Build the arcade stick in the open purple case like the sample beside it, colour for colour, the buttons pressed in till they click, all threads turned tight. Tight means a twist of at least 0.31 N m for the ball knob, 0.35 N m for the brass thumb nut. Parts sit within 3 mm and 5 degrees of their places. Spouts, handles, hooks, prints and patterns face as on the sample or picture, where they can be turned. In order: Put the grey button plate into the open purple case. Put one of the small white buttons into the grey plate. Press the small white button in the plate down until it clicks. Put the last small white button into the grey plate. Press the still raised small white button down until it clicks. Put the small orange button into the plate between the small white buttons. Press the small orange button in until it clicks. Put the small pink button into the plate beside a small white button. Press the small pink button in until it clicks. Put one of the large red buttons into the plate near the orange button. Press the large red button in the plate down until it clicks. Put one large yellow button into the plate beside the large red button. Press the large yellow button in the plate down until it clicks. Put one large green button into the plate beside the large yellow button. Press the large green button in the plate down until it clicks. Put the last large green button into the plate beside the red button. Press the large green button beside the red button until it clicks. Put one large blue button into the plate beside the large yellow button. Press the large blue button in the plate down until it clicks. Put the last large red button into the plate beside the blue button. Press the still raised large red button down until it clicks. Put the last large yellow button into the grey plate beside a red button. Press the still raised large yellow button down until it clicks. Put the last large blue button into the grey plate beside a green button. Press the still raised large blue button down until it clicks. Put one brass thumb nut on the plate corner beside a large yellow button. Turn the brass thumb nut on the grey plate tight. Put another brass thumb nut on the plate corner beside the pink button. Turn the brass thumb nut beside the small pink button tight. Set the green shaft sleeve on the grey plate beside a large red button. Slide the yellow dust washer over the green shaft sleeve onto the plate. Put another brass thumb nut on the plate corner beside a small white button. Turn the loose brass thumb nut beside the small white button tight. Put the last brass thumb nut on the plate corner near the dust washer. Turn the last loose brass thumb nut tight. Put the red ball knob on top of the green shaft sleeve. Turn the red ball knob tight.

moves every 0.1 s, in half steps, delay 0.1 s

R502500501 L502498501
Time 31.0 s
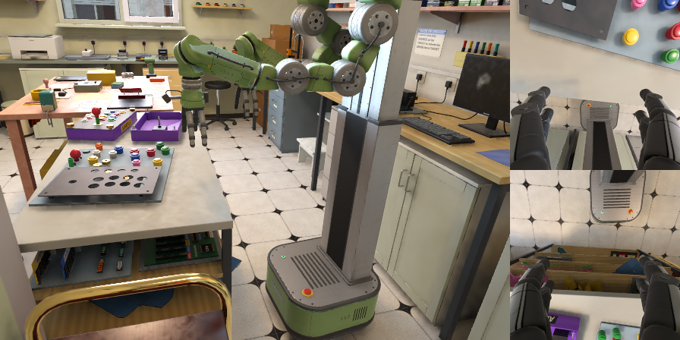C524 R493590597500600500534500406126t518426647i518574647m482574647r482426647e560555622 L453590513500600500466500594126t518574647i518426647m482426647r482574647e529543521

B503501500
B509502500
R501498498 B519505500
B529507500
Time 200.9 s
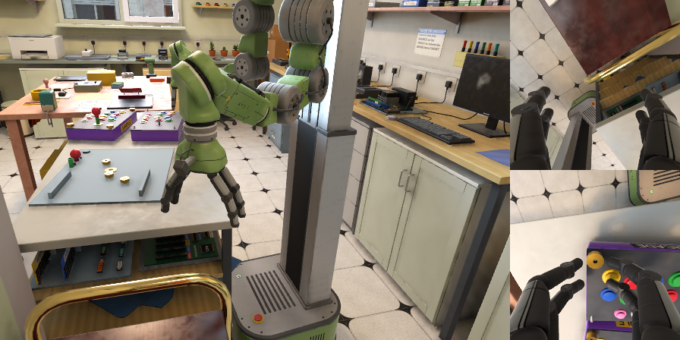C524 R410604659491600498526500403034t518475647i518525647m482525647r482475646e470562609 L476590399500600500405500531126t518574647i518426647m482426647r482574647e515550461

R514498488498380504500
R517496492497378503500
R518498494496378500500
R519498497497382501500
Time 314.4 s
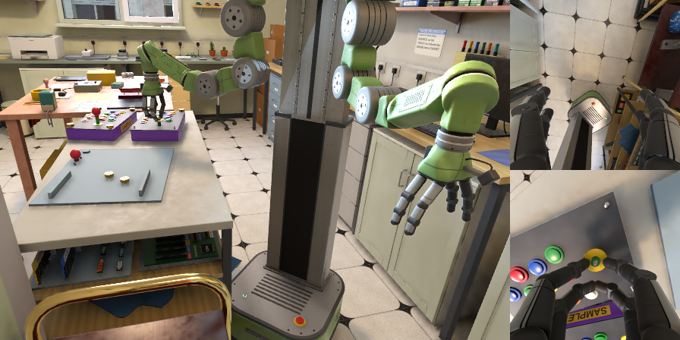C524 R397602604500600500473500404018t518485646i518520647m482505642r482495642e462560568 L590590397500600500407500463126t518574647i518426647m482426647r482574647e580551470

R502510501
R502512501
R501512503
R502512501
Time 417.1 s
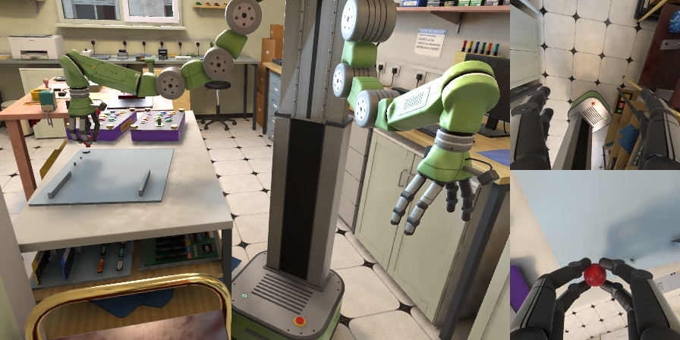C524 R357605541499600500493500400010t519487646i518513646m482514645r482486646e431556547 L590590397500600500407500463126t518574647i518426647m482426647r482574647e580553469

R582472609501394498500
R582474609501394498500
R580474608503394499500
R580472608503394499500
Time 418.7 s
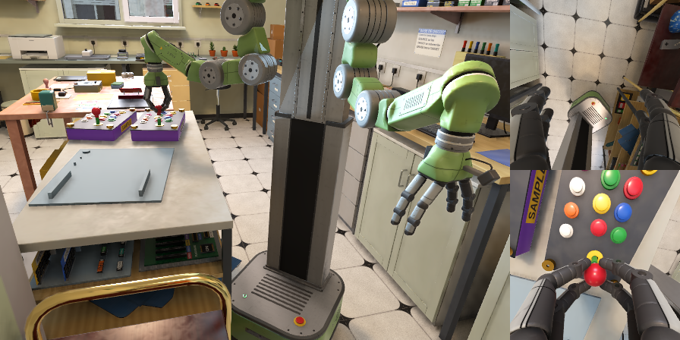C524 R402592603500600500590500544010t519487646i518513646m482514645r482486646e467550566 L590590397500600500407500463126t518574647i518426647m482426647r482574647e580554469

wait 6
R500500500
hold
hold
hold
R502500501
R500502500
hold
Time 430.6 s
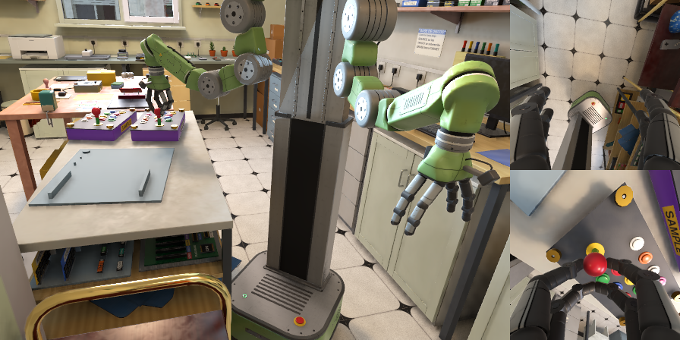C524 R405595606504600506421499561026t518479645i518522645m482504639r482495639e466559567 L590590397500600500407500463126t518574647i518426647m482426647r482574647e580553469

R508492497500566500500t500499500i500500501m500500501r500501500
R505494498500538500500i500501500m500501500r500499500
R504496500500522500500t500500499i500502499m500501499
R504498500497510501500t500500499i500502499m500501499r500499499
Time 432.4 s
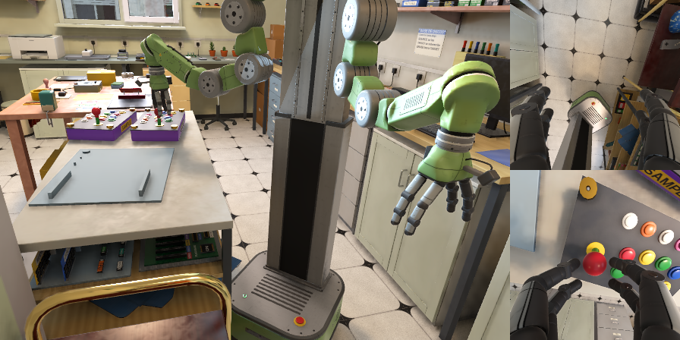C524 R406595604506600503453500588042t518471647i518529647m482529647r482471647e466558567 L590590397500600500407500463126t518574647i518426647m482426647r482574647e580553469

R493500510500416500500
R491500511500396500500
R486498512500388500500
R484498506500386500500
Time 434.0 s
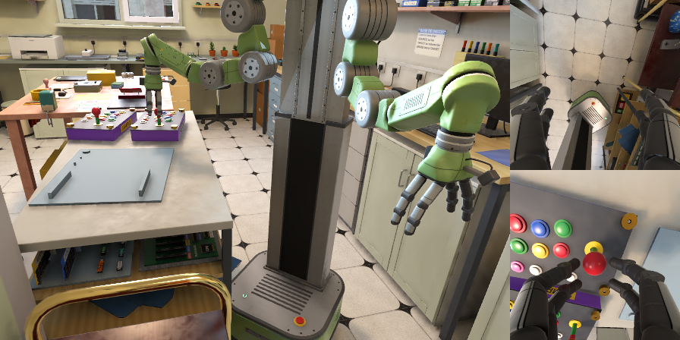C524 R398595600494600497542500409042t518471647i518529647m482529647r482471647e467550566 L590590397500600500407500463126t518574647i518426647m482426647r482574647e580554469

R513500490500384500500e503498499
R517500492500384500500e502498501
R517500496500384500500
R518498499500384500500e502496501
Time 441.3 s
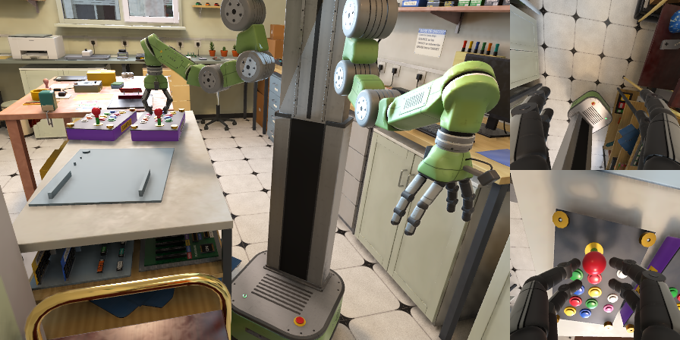C524 R400595606497600506414500450041t518471647i518529646m482529646r482471646e466553566 L590590397500600500407500463126t518574647i518426647m482426647r482574647e580553469

R490498487499384502500
R493498486499384502500
R497498486500386500500
R502500486500386500500e503494499
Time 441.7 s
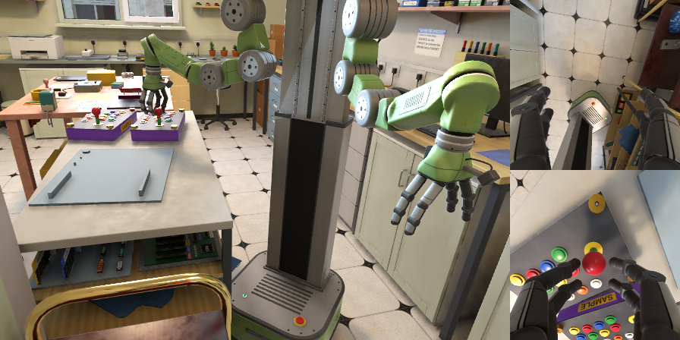C524 R398595604493600502468500405041t518471647i518529646m482529646r482471646e467551566 L590590397500600500407500463126t518574647i518426647m482426647r482574647e580553469

R504500485500384500500e503500499
R506500485500384500500e501500498
R510498487500386500500e501494498 Le500502500
R513500490500384500500e500498500
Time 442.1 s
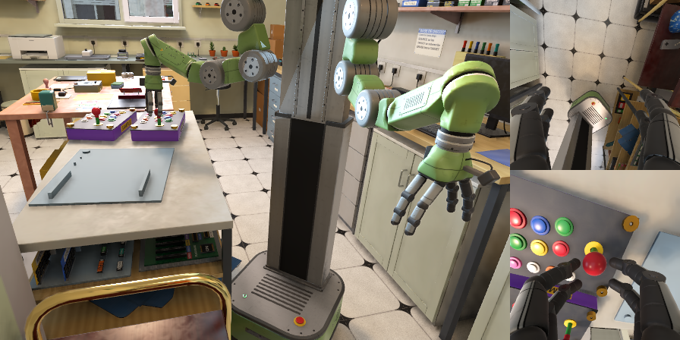C524 R398595600494600497547500412041t518471647i518529646m482529646r482471646e467550566 L590590397500600500407500463126t518574647i518426647m482426647r482574647e580553469

R515500491500384500500e500498500
R518500494500384500500e500500500
R519498497500384500500e502494501 Le500502500
R519498502498384499500e500494500 Le500504500
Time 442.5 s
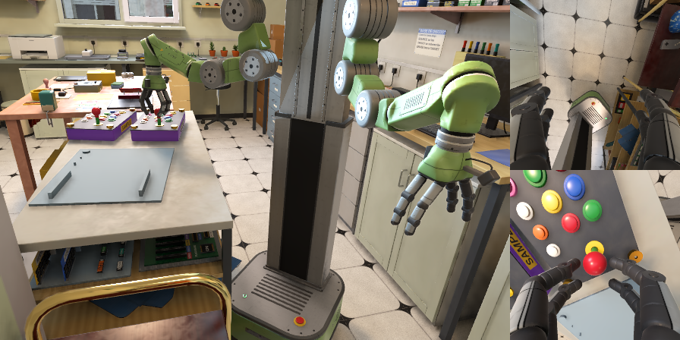C524 R401595598499600494599500484041t518471647i518529646m482529646r482471646e468549565 L590590397500600500407500463126t518574647i518426647m482426647r482574647e580554469

R517498505500384500500e500494500 Le500504500
R516500509500384500500e500496500 Le500504500
R513500510500388500500e500500500
R511500511500410500500
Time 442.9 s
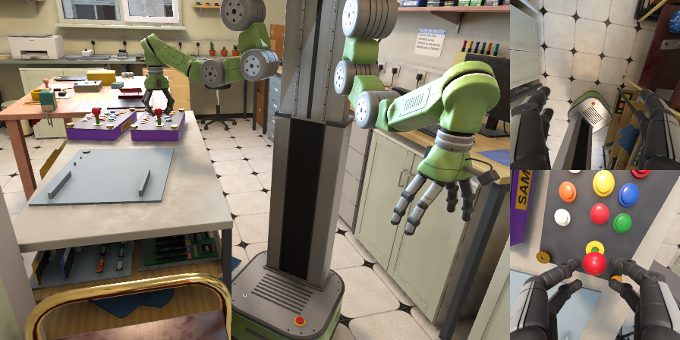C524 R404595598504600494585500553041t518471647i518529646m482529646r482471646e468548565 L590590397500600500407500463126t518574647i518426647m482426647r482574647e580554469

R507500509500438500500t500503500i500498500m500498500r500503500
R504498506500464500500t500509500i500492500m500492500r500508500
R503498503500482500500t500511500i500489500m500488500r500511500
R502500501500492500500t500505499i500494499m500493499r500507499
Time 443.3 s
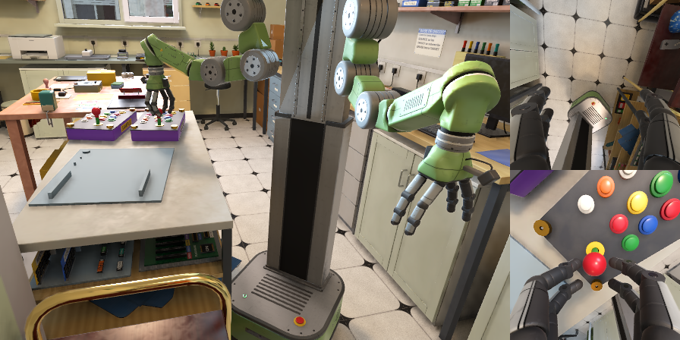C524 R406595600506600497550500587036t518475647i518527646m482527646r482474646e468547565 L590590397500600500407500463126t518574647i518426647m482426647r482574647e580554468

Rt500519492i500474489m500475489r500526489
Rt500534480i500453470m500457471r500543471
Rt500542471i500445456m500452460r500548459
R502498501500508500500t500541473i500446458m500465471r500535471
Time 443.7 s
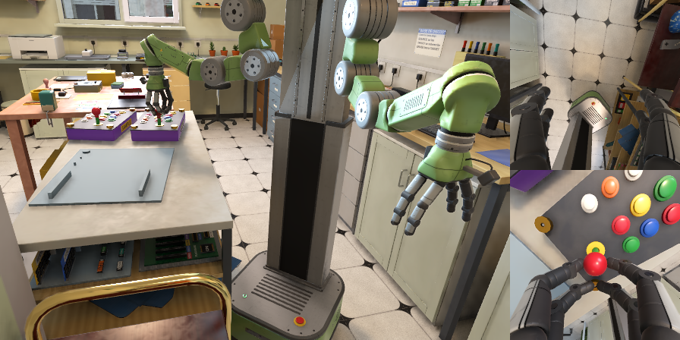C524 R406596600506600497546500589028t518479646i518523646m482506639r482495640e468547565 L590590397500600500407500463126t518574647i518426647m482426647r482574647e580554469

R499496497500548500500t500543471i500443455m500462470r500537470
R494496493500592500500
R490496493499616502500
R487496494499622502500m500463469r500538468e497522503
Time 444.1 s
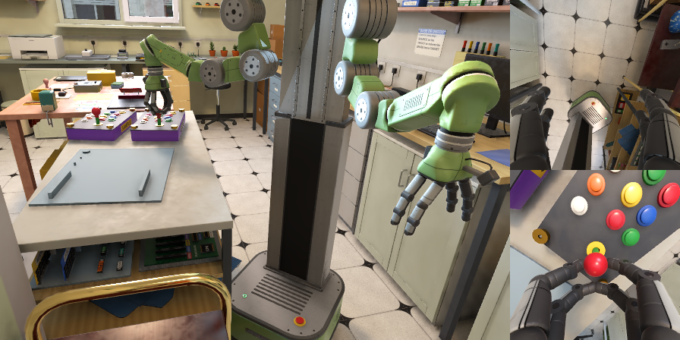C524 R404596599505600495578499562026t518480645i518523645m482504639r482495639e467551566 L590590397500600500407500463126t518574647i518426647m482426647r482574647e580554469

R486496498500622500500t501542473i500443456r500538469e497514503 Le500494500
R484496502500622500500i500444458m500464471r500537470e497510503
R485496504500620500500t501541474m500465471r500536471e497512503
R487496510502620501500t500540475i500445460m500465472
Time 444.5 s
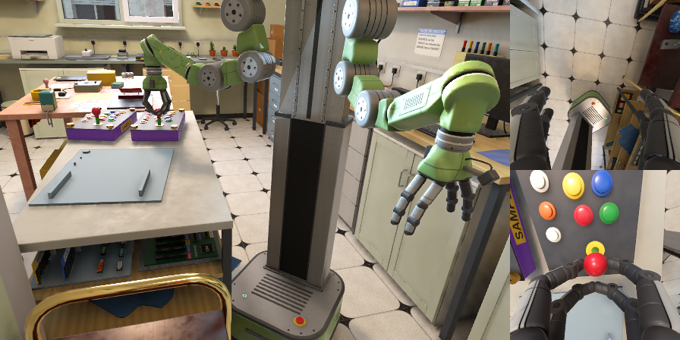C524 R401596598500600493600499492026t518481645i518523645m482504639r482495640e466553566 L590590397500600500407500463126t518574647i518426647m482426647r482574647e580553469

R488496512502622501500i500445461m500466473r500535472e495518502
R489496515500620500500
R493496517499620502500t501539476i500446462m500466474r500535473
R497496518500622500500
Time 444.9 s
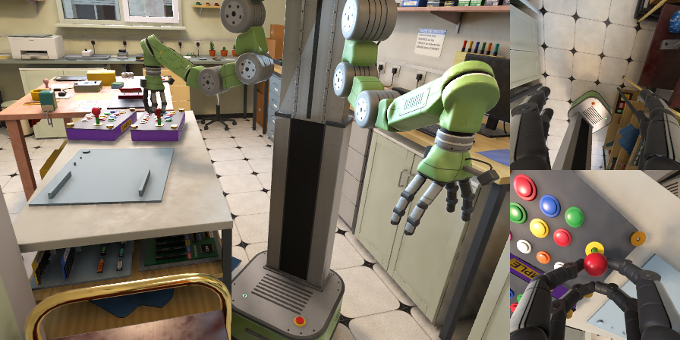C524 R398596600495600496560500420026t518481645i518523645m482504640r482495640e465557567 L590590397500600500407500463126t518574647i518426647m482426647r482574647e580554469

R498496519500620500500t501538477i500446463m500467475r500534474e497510501
R503496519500620500500t500538477i500447463e498502499
R507496518502620501500t499538478e500504500 Le500498500
R510496517500620500500r500533475e498502499
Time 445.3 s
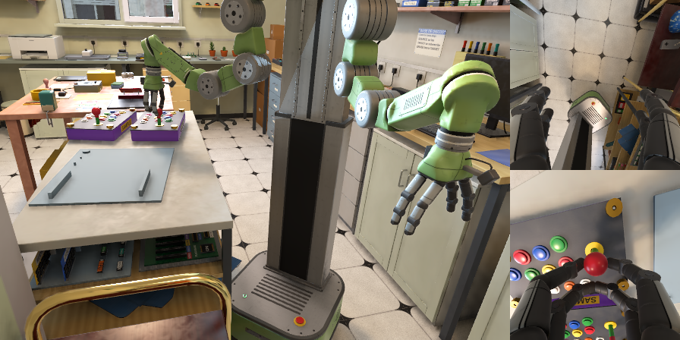C524 R398596604493600501479499402026t519480645i518523645m482504640r482495640e465560567 L590590397500600500407500463126t518574647i518426647m482426647r482574647e580554469

R512496514500620500500e501494498
R514496513500622500500e500492500
R516496509500620500500i500447464m500468476e500490500
R517496507500620500500e503484499 Le500502500
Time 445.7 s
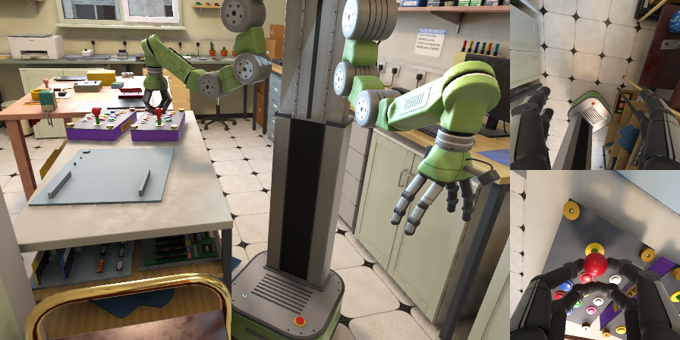C524 R400596606496600506412500452026t518480646i518522645m482504640r482495640e465560567 L590590397500600500407500463126t518574647i518426647m482426647r482574647e580553469

R518496503500620500500
R518498499500620500500
R517498496498620499500t501538478i500449465r500532476
R514496493498616499500t501530486i500458478m500475484r500525484
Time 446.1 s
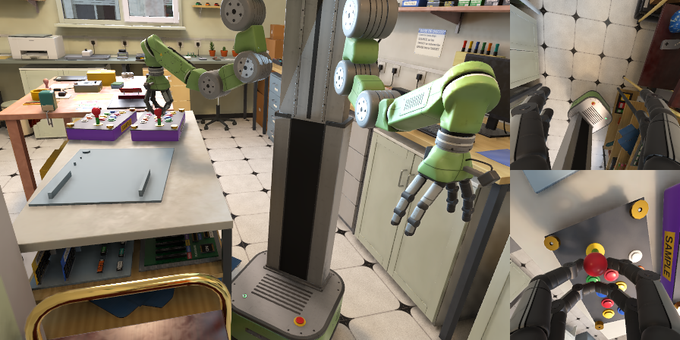C524 R404596606502600507406499534026t518480646i518522645m482504640r482495640e466559567 L590590397500600500407500463126t518574647i518426647m482426647r482574647e580554469

R511496494500594500500t500511496i500484495m500491495r500510495
R506498496500566500500t499500500i500500501m500500501r500501500
R505498498500540500500t499499500i500501500m500501500r500499500
R504498500500522500500t500499500i500502500m500501500r500499500
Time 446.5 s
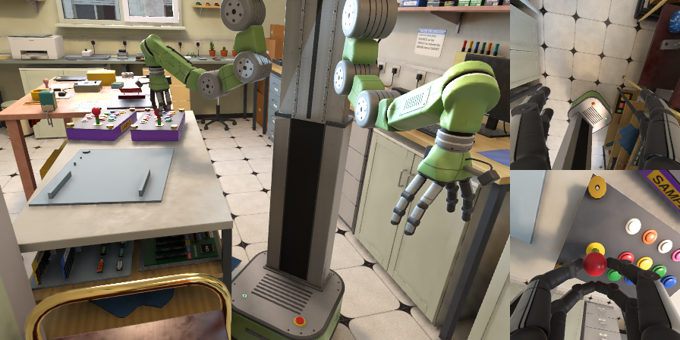C524 R406596605506600504447500585029t518478646i518523646m482506641r482494641e465559567 L590590397500600500407500463126t518574647i518426647m482426647r482574647e580554469

Rt500500499i500502499m500501499r500499499
R502500501498502499500t500496499i500506500m500508501r500492501
Rt500494499i500507500m500516503r500484503
Rt501493500i500504501m500517505r500483505
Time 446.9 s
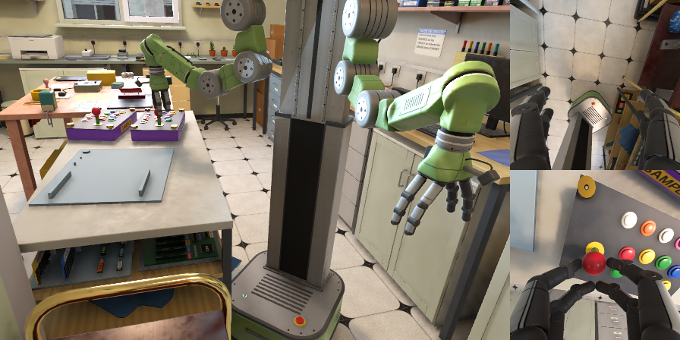C524 R406596604507600503456500590037t518474646i518527646m482510641r482490641e465558567 L590590397500600500407500463126t518574647i518426647m482426647r482574647e580554469

Rt501498500m500514504r500486504
R502500501499496502500t500501501m500509503r500491503
R500500504500476500500i500499500e503492497 Le500502500
R497500507500448500500
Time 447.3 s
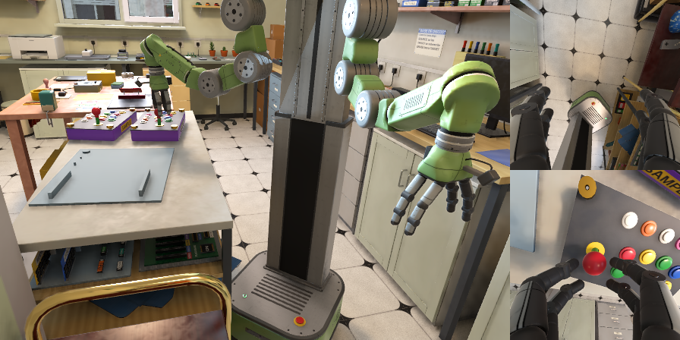C524 R406596604506600503454500589043t518470646i518530647m482527646r482473646e466558567 L590590397500600500407500463126t518574647i518426647m482426647r482574647e580554469

R493498510500418500500
R491500511500398500500m500501500r500499500
R486498512500388500500
R483500508500384500500
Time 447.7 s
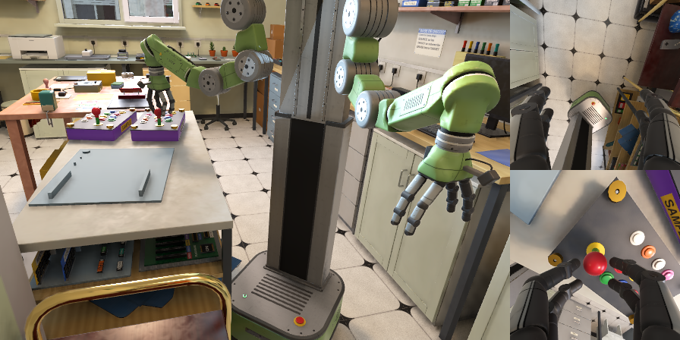C524 R404596606503600506411500546042t518471647i518529647m482528647r482472647e466556567 L590590397500600500407500463126t518574647i518426647m482426647r482574647e580554469

R483500504499384502500
R485498500499386502500
R486498496500386500500
R486498492500384500500
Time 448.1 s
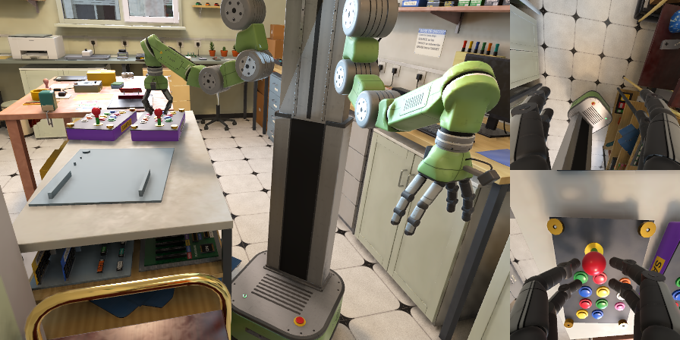C524 R401596607498600506403500476042t518471647i518529647m482529647r482471647e466555566 L590590397500600500407500463126t518574647i518426647m482426647r482574647e580554469

R488500488500384500500
R490500487500386500500
R495498487500386500500
R497498486500384500500
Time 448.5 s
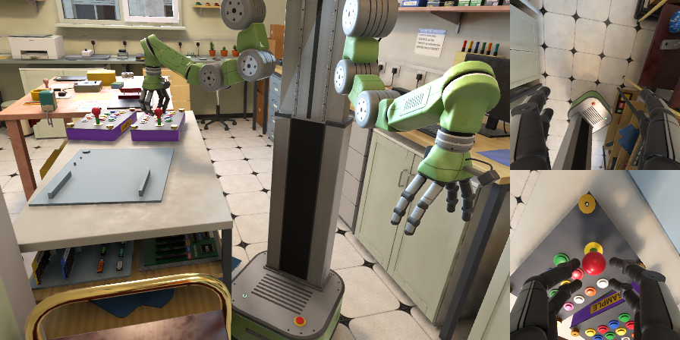C524 R398596604494600503451500413042t518471647i518529647m482529647r482471647e467552566 L590590397500600500407500463126t518574647i518426647m482426647r482574647e580554469

R503500484500384500500
R504500485500384500500e503490497
R506498485499386502500e502498501
R510500487500386500500
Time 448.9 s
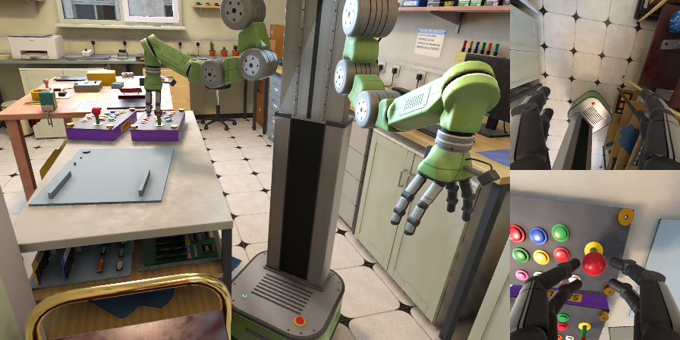C524 R398596601494600498531500405042t518471647i518529647m482529647r482471647e467549566 L590590397500600500407500463126t518574647i518426647m482426647r482574647e580554469

R515500491500384500500e500498500
R517500492498384499500e500502500
R517498496500384500500e499502502
R518498499500384500500
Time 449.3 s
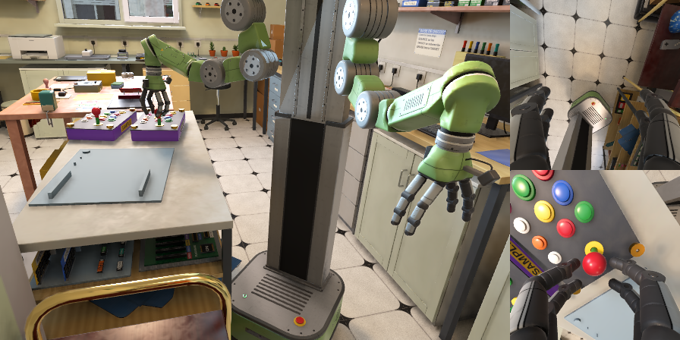C524 R400596598497600494590500457042t518471647i518529647m482529647r482471647e468549566 L590590397500600500407500463126t518574647i518426647m482426647r482574647e580554469

R517500501500384500500e500494500
R517500505500386500500e500498500
R516500509500384500500e499502502
R515498511500390500500e499498502
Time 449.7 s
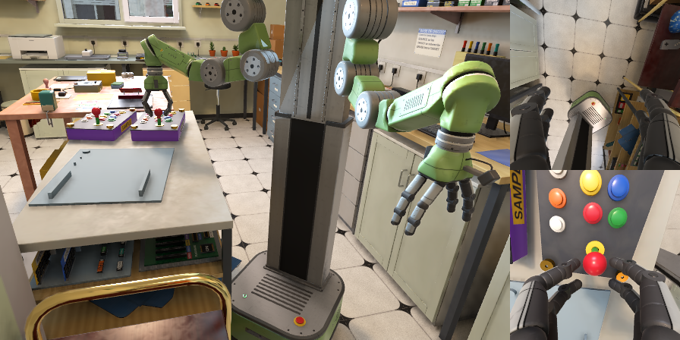C524 R404596598503600494593500537042t518471647i518529647m482529647r482471647e468548565 L590590397500600500407500463126t518574647i518426647m482426647r482574647e580554469

R511500511500412500500e500496500
R508500508500440500500t500504500i500497500m500496500r500503500e500494500
R505500504500466500500t500509500i500491500m500491500r500509500e500496500
R503500503500484500500t500504500i500497500m500497500r500503500
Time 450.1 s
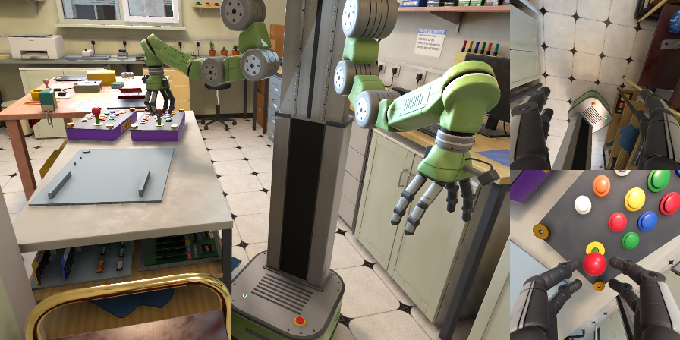C524 R406596600506600497551500586039t518473647i518528647m482527647r482472647e468547565 L590590397500600500407500463126t518574647i518426647m482426647r482574647e580554469

R501498503500494500500t500514495i500479493m500480493r500521493
Rt500529485i500460478m500460478r500540478
Rt501542473i500445458m500447459r500553459
Rt501542472i500445456m500460466r500540466
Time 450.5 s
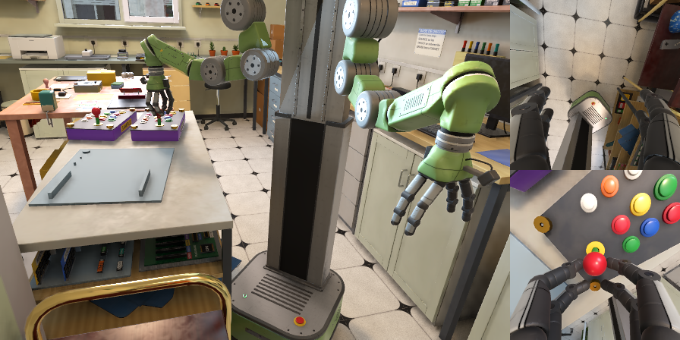C524 R406596600506600497547500588028t518478646i518522646m482508641r482492641e468547565 L590590397500600500407500463126t518574647i518426647m482426647r482574647e580554469

Rt500543471i500443455m500462469r500538469
Rr500537470
R498494499500528500500t499543472
R493496495500574500500r500538469
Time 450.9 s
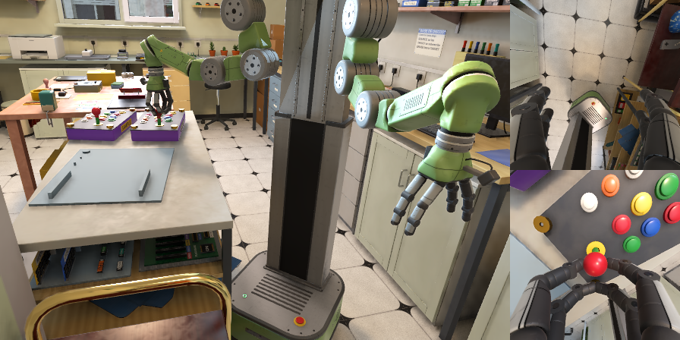C524 R406596600507600497547500588026t518480645i518522645m482504639r482496639e468547565 L590590397500600500407500463126t518574647i518426647m482426647r482574647e580554469

R491496492501606503500
R488496493501616503500
R485496496499616502500e494516504
R483496499500618500500e494510504
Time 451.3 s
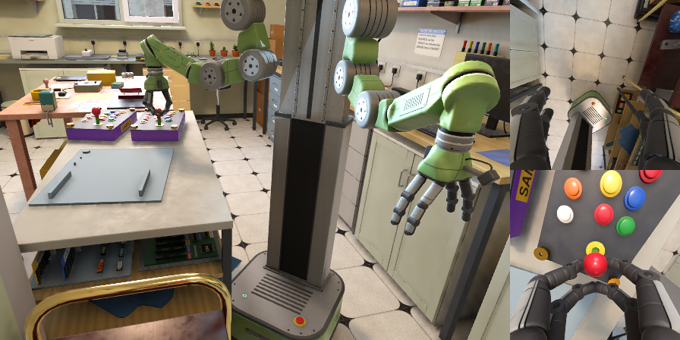C524 R403596598503600494594500534026t517480645i518522645m482504640r482496640e467552566 L590590397500600500407500463126t518574647i518426647m482426647r482574647e580554469

R483496504500618500500t501542473e495508502
R484496506500616500500
R485494509499616502500
R486496513502618501500
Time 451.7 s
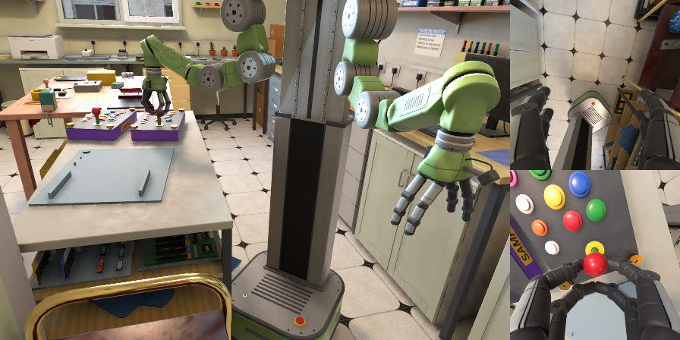C524 R400596598498600493593499463026t518480645i518522645m482504640r482496640e466554566 L590590397500600500407500463126t518574647i518426647m482426647r482574647e580554469

R489496515502618501500e494514504
R493496517500616500500
R494496519500616500500
R498496519500616500500t500541474i500444456m500463469r500537469e495512502
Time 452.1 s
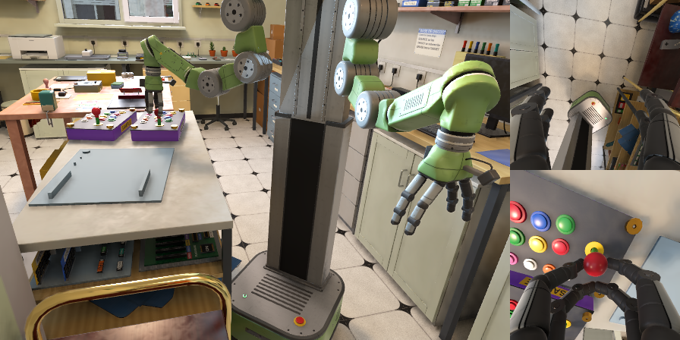C524 R398596601494600497535499406026t518480645i518522645m482504640r482496640e465559567 L590590397500600500407500463126t518574647i518426647m482426647r482574647e580554469

R503496519502616501500
R505496519500616500500t500539476i500445460m500464472r500535472e497504501
R506496516501600498500t500521491i500468486m500480488r500519488e497500503
R506496511501574498500t501500500i500500501m500499500r500501500e497494503
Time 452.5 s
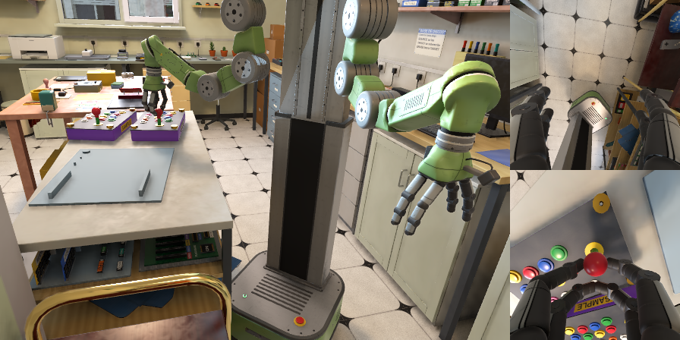C524 R398596604493600503455499411026t518480645i518522645m482504640r482496640e465561568 L590590397500600500407500463126t518574647i518426647m482426647r482574647e580554469

R503496508500548500500t500499500i500501500m500501500r500499500e499494502
R503498508500530500500t500499500
R503500503500514500500t499500499i500501499m500501499r500499499
Rt500499500i500502500m500502500r500498500
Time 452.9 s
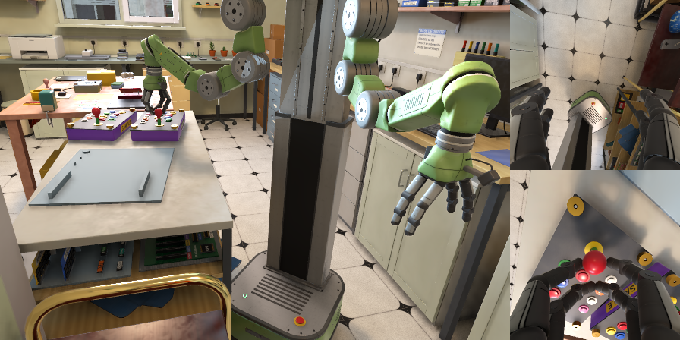C524 R399596606495600505424499435032t519477646i518524646m482507641r482493641e464561568 L590590397500600500407500463126t518574647i518426647m482426647r482574647e580554469

Rt500493500i500507500m500514503r500486503
R502498501t500492501m500517505r500483505
Ri500504501m500517505r500483505
Rt500499500i500500501m500511503r500489503
